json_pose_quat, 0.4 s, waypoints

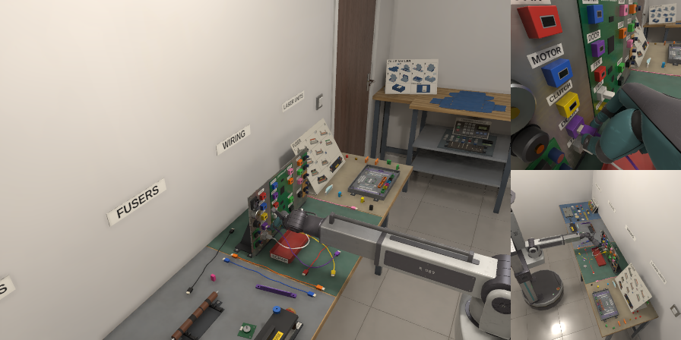R 840 -236 972, 68 -1 -73, -2 -100 0, 0, tips 18 35 123, 16 61 122, 7 33 70, -8 28 64, -17 31 56. Base. Camera 373 1015 1964, 34 -81 -47, -93 -35 -6
{"arm": {"position": [0.840, -0.236, 0.972], "rotation": [0.002, 0.931, -0.009, 0.365], "gripper": 0.000, "thumb": [0.018, 0.035, 0.123], "index": [0.016, 0.061, 0.122], "middle": [0.007, 0.033, 0.070], "ring": [-0.008, 0.028, 0.064], "little": [-0.017, 0.031, 0.056]}, "base": [0.000, 0.000, 0.000]}

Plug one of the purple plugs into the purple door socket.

{"arm": {"position": [0.842, -0.235, 0.973], "rotation": [0.021, 0.939, -0.009, 0.343], "thumb": [0.020, 0.052, 0.117], "index": [0.018, 0.046, 0.118], "ring": [-0.008, 0.029, 0.064], "little": [-0.017, 0.031, 0.057]}}
